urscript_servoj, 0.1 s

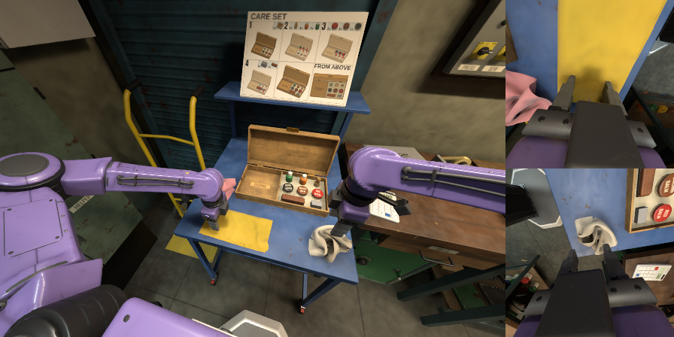R joints 144 36 47 119 -31 -82 -8, 416 -136 982, 0 0 -100, 100 2 0, 50. L joints 120 60 46 125 -65 -79 -8, 407 234 834, 0 -1 -100, -100 -1 0, 54. Torso joints 692. Base. Camera 129 22 1412, 70 20 -69, 27 -96 0
servoj([2.5083, 0.6242, 0.8283, 2.0687, -0.5389, -1.4243, -0.1428]) # right
rq_move(120) # right
servoj([2.0891, 1.0423, 0.8008, 2.1822, -1.1398, -1.3802, -0.1324]) # left
rq_move(110) # left
set_torso([0.692])
set_base([0.000, 0.000, 0.0000])

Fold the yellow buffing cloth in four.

servoj([2.5073, 0.6223, 0.8285, 2.0676, -0.5393, -1.4239, -0.1425]) # right
servoj([2.0975, 1.1473, 0.7872, 2.1860, -1.1547, -1.4315, -0.1914]) # left
set_base([0.000, 0.000, 0.0001])
